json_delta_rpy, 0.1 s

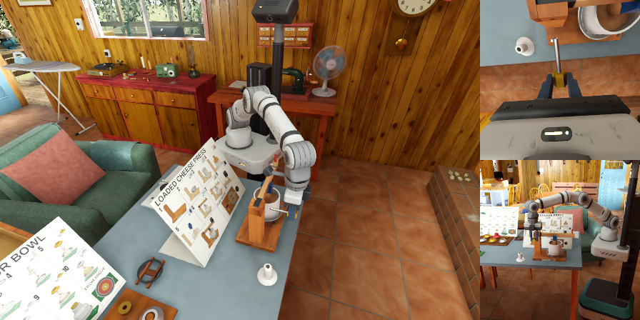R 469 574 191, -1 0 -100, -94 -34 1, 27. Base. Camera 980 810 789, -61 -54 -58, -64 77 -4

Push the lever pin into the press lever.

{"arm": {"position": {"x": 1.8, "y": -3.1, "z": -1.6}, "rotation": {"roll": -0.2, "pitch": 0.1, "yaw": -0.5}, "grip": 0.00}}
